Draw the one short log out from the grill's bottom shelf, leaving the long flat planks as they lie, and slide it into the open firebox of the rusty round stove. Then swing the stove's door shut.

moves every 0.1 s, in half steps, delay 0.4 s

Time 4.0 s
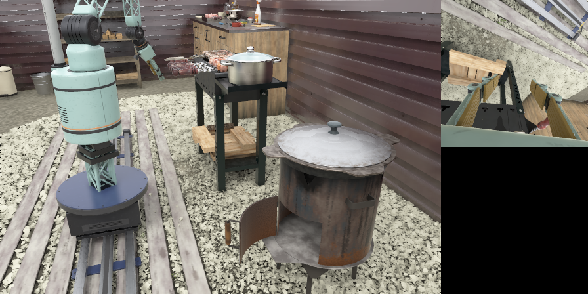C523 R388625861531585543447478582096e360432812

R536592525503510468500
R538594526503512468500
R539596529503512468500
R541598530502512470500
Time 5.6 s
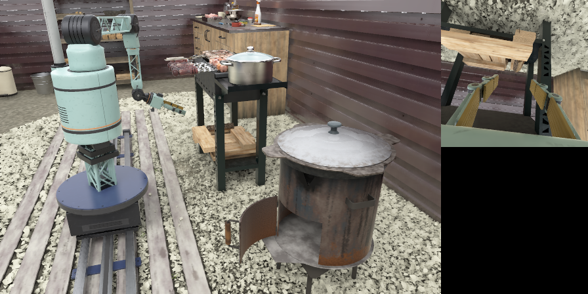C523 R421694880586545525472500596096e347538850

R536566525506502485500
R547584531507502479500
R548582534507500477500
R553580532508496480500
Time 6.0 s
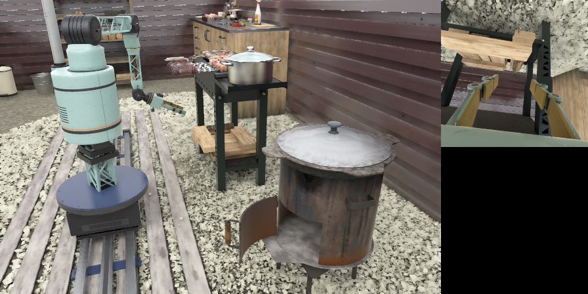C523 R421695880586545525472500596096e348538850

R562570532507496481500
R574554531507494486500
R586540530505494491500
R593524530503492495500
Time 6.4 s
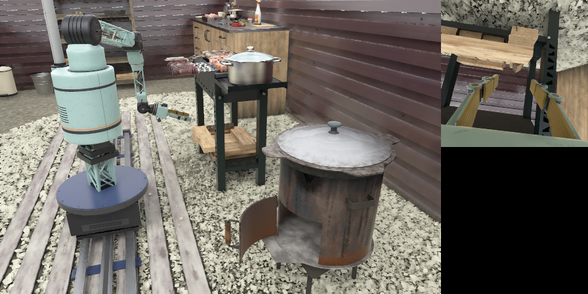C523 R431712887592531523475501597096e351565847

R590514526
R558506514503494499500
R521502507
hold
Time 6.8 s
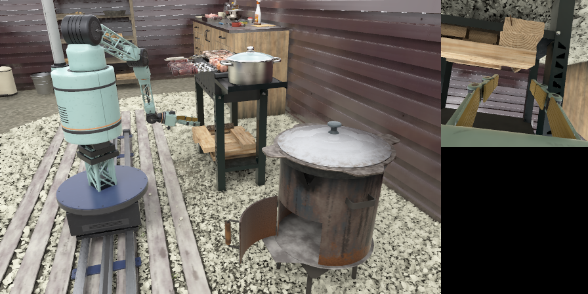C523 R445721892595522523476501597096e359590839

hold
R525510508500498504500
R553520516497498510500
R565524518498498513500
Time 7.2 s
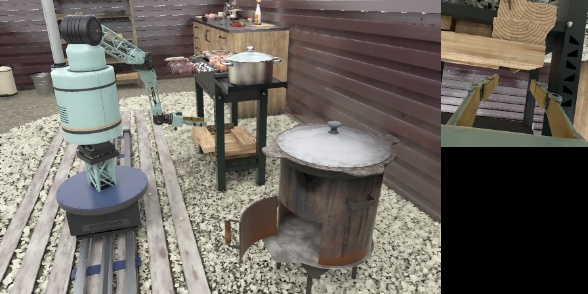C523 R457723896595520525474500597096e368596834

R563524517498498513500
R557528516497498514500
R551528515497496514496
R540528514497496514500
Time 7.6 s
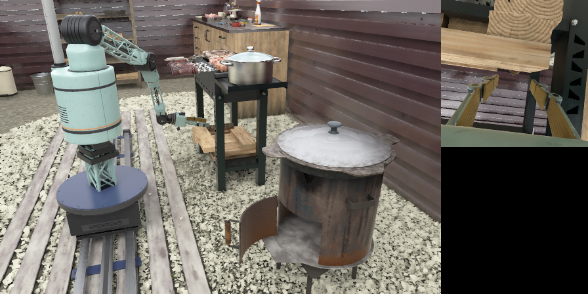C523 R465726898594524525474500597096e372596833

R532530512497498514494
R525528513498498513500
R522526509498498513500
R513516505
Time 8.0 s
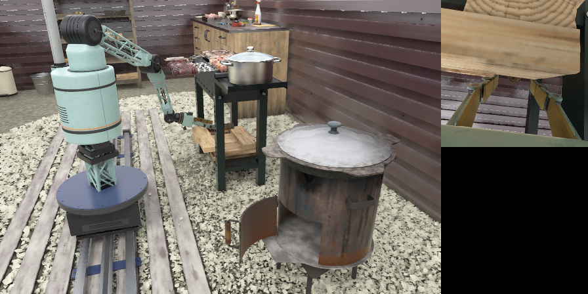C523 R476731901591532525474500596095e381599830

R504506502
hold
R500500500499498502460
R502500501499498502460
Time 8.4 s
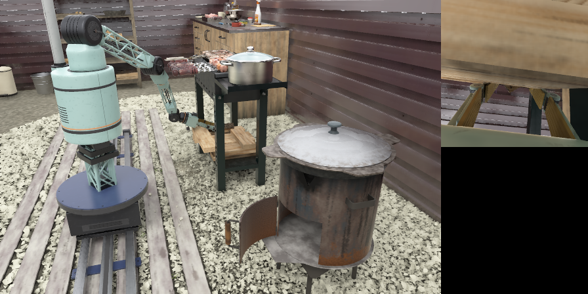C523 R481737903588540524474500596090e385601827

R502500501500500500460
R500500500500500500460
R498500499500500500460
R500500500500500500490
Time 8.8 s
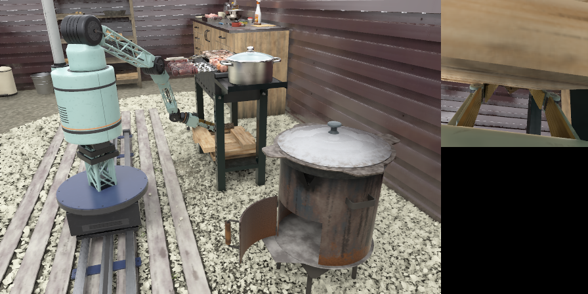C523 R481737903588541525472500596087e386601827

R500500500500500500490
R500500500500500500490
hold
hold
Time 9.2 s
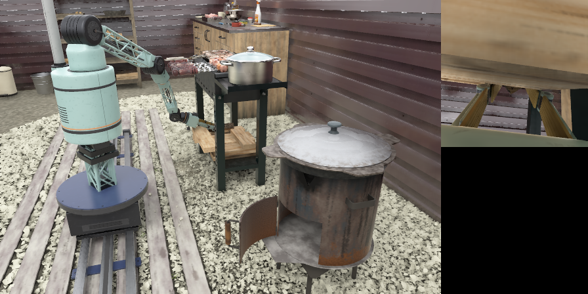C523 R481737903588541525472499596070e386600827

hold
hold
R498478499502502492500
R494456499504502484500
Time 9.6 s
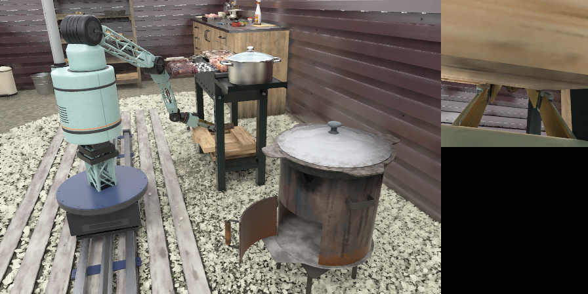C523 R481737903588541525472499596070e386600827

R480438494505502478500
R465436489506502476500
R445440481506504476500
R430452475505504478500
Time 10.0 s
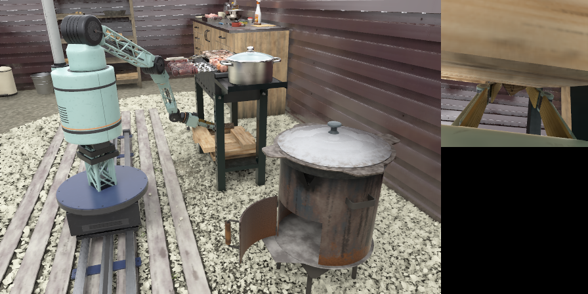C523 R481735903589538526472499596070e386600827

R414462471504504479500
R405476467503504486500
R399484464501504489500
R399486464
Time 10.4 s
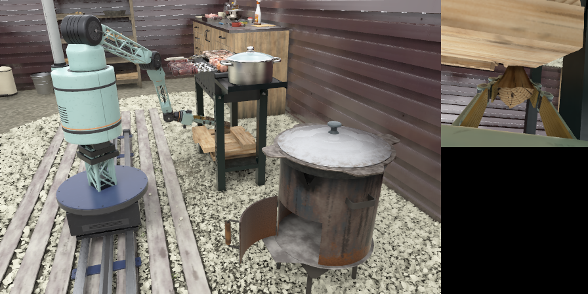C523 R472722900593524528472499596069e381594832

R398482466501504494500
R400474467
R403468461500506496500
R411462454
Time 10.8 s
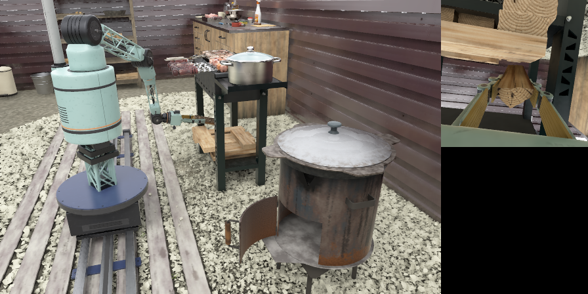C523 R452717893594517528471500596068e367590837

R426454442501508498500
R441448427501510498500
R459442418500512500500
R472440414498514499500
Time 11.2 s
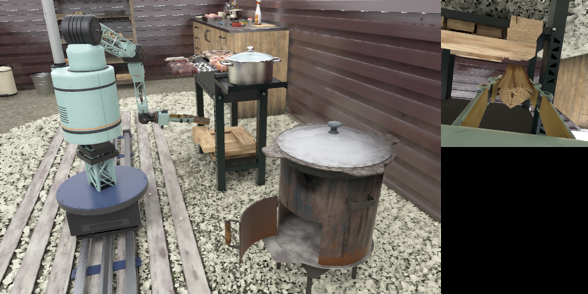C523 R431712885595515528472500596068e351583842

R480440411498516499500
R483440410498516499500
R484440409500516500500
R482438408501514498500
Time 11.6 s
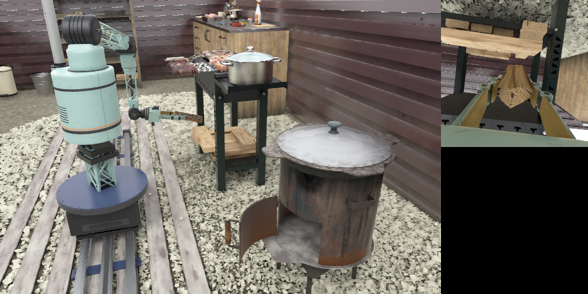C523 R419701869595517525474499597068e340570846

R482440408499514497500
R483440410498514499500
R483440410498516499500
R482438408498514499500
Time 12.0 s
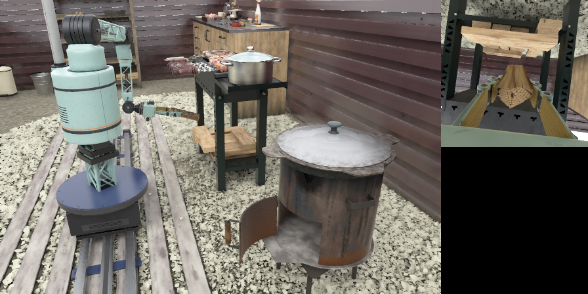C523 R415688850596520519481499598068e335555849

R481438409498514499500
R482440408498514499500
R482440408498514499500
R482440408499514497500
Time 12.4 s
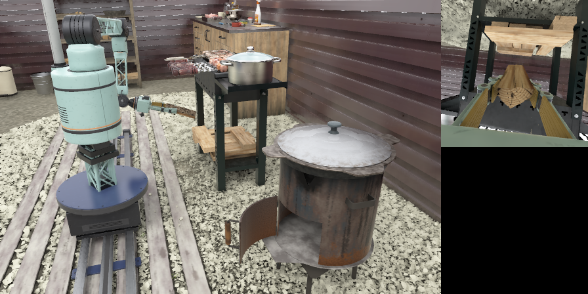C523 R412675832597522513487499599068e330543850

R481438409498514499500
R482440408498514499500
R481440409498514499500
R483444415498514499500
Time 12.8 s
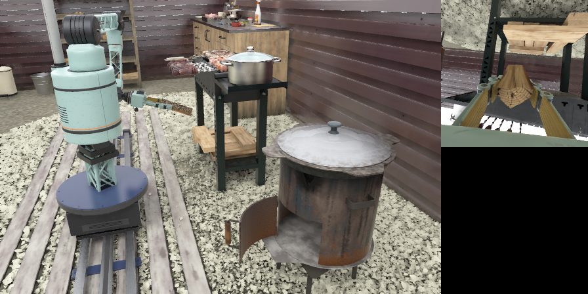C523 R408662812597525507493499600068e324533850

R490462445
R498486479
hold
hold
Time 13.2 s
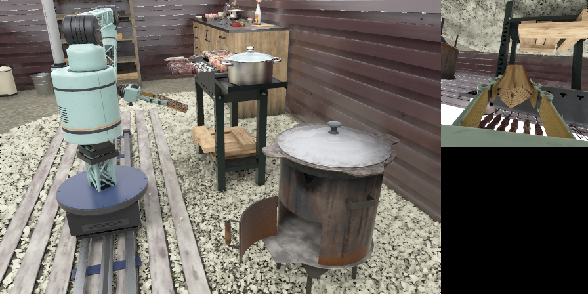C523 R404650793596527501499499600068e317525850

hold
hold
B499499498
B496495493
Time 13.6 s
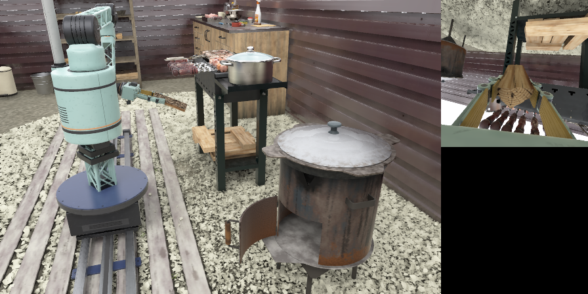C523 R403647789596526497503500600068e315522849

B493489486
B489482479
B486476471
B483470464
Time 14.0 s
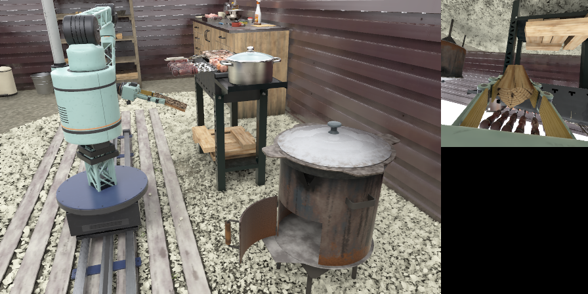C523 R403647788596526497503500600068e315522849

B480464458
B479458453
B478452448
B477447443
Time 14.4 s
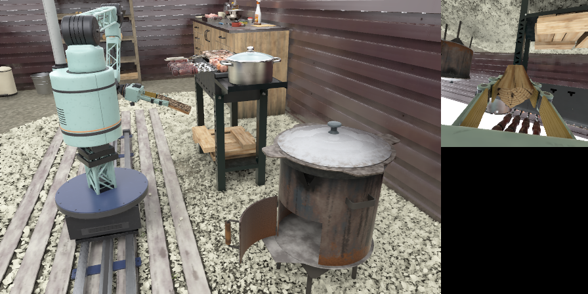C523 R413647774596526490510500599068e326522842

B478443439
B480438436
B482435434
B484432433
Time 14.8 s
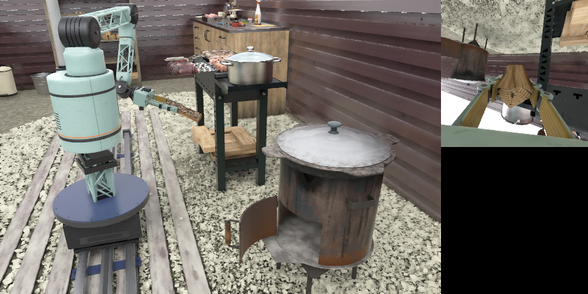C523 R432647741593526476525500597068e355522822

B488431433
B492431433
B495432434
B498435436
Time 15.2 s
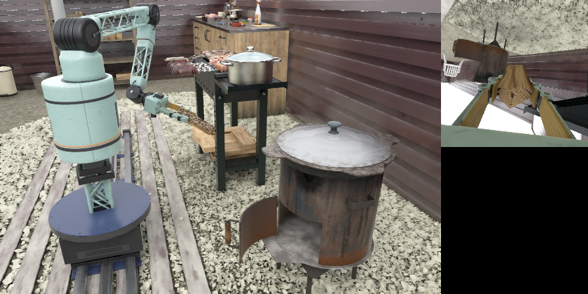C523 R454647694587527459542500591068e392522789

B501438439
B504443442
B506448447
B507454452
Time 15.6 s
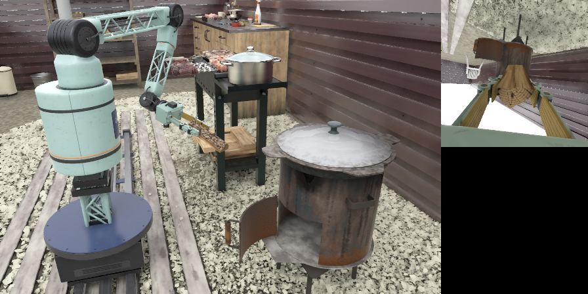C523 R472647642578527443559500581068e430522748

B508460458
B508467464
B507473471
B506480478
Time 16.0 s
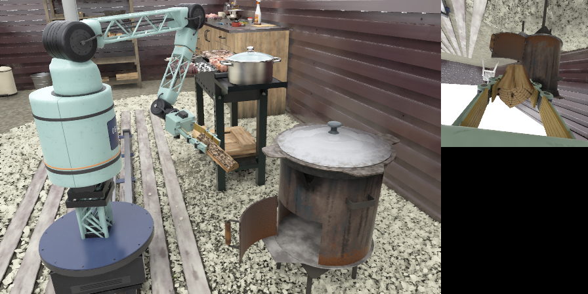C523 R484647599567527431572500570068e460522708

B504487485
B502494493
hold
R499500502498500499500
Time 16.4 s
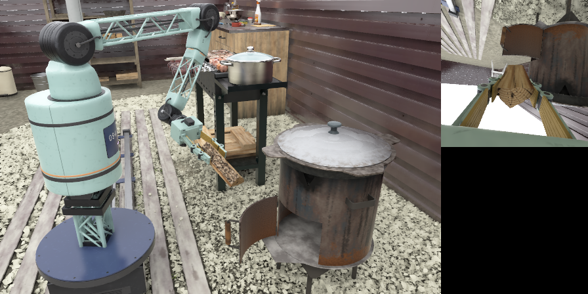C523 R489647572560527425578500562068e477522681

hold
hold
hold
R517506462500498500500
